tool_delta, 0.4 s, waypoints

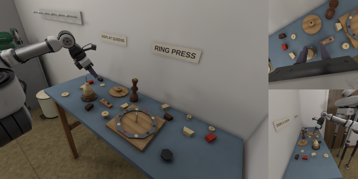R -217 319 673, 37 88 29, 60 0 -80, 39. Base. Camera 498, 2 52 85, 100 -5 0

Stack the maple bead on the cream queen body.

R558623565500500500500 B500500500
